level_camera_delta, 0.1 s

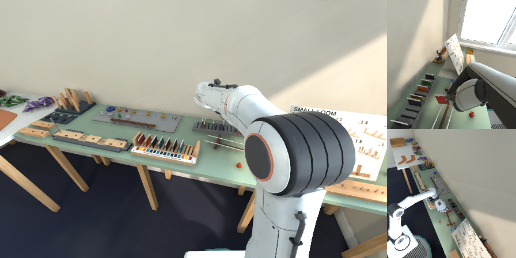R 233 471 620, 20 88 42, 94 -6 -32, 0, tips 22 57 176, 23 76 179, 9 64 89, -14 61 80, -31 59 72. Camera 643, 0 62 78, 100 0 0

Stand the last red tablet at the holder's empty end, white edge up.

R446501488503500500500t501510497i502490496m500500500r500500500l501500500
